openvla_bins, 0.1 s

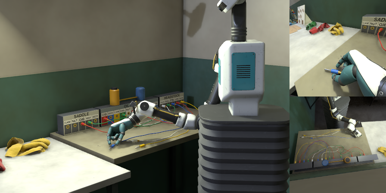R -150 220 1938, -22 84 -51, -94 -3 35, 12, tips 15 28 125, 15 66 125, 7 43 74, -10 40 66, -21 39 60. Base. Camera 1442, -1 -98 -20

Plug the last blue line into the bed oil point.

128 131 128 128 128 128 31 128 128 128 128 128 128 128 128 128 128 128 128 128 128 128 128 128 128
